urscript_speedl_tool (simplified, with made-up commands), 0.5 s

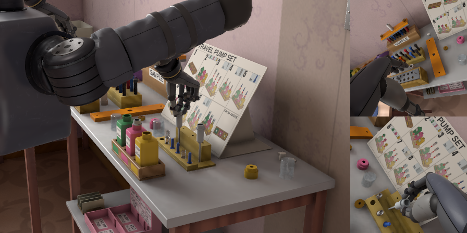R 18 475 1379, 1 100 3, 59 -3 81, 14, tips 15 30 125, 24 58 126, 6 60 126, -10 40 66, -21 39 59. L -361 332 1592, 0 100 0, -73 0 -68, 96, tips 15 12 123, 21 -106 124, 4 -106 125, -13 -107 122, -28 -104 102. Base. Camera 1413, 0 34 94, 100 -1 0

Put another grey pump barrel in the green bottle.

right: speedl(in_tool([0.003, -0.001, -0.020, 0.00, 0.00, 0.00]), a=5)
right: rq_move(255)
right: set_thumb([0.002, 0.012, -0.004])
right: set_index([-0.002, -0.004, -0.001])
right: set_middle([0.000, -0.004, -0.003])
right: set_ring([0.000, 0.000, -0.010])
right: set_little([0.001, 0.000, -0.009])
left: speedl(in_tool([0.000, 0.000, 0.000, 0.00, 0.00, 0.00]), a=5)
left: rq_move(0)
left: set_thumb([0.000, 0.000, 0.000])
left: set_index([0.000, 0.000, 0.000])
left: set_middle([0.000, 0.000, 0.000])
left: set_ring([0.000, 0.000, 0.000])
left: set_little([0.000, 0.000, 0.000])
set_base([0.000, 0.000, 0.000])
